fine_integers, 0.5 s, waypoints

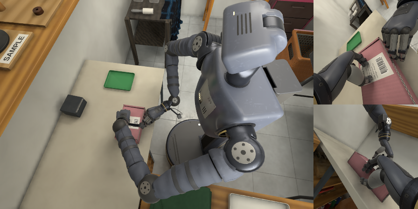R 381 -70 37, 61 29 -74, 67 31 67, 21, tips 15 29 124, 24 64 125, 6 65 126, -10 40 66, -21 39 59. L 498 -89 85, 16 0 -99, 12 99 1, 36, tips 15 -21 125, 23 -71 125, 7 -73 125, -10 -40 66, -21 -39 60. Base. Camera 323 280 1031, -1 -43 -90, -99 12 -4
38135,-7048,3682,14019,22131,8598,2054,1541,2889,12399,2356,6419,12536,622,6467,12554,-971,4002,6582,-2101,3935,5945,49829,-8927,8538,1813,29761,74,3599,1520,-2087,12451,2259,-7112,12472,657,-7260,12531,-962,-4042,6598,-2126,-3906,5969,0,0,0

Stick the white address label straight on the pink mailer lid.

38137,-7042,3691,14021,22134,8598,2074,1518,2823,12407,2354,6425,12535,653,6528,12584,-978,4008,6522,-2076,3939,5954,44502,-7127,7832,1836,30203,420,3685,1549,-2061,12452,2463,-7312,12574,655,-7293,12536,-998,-4050,6565,-2092,-3912,5950,-3,-1,0
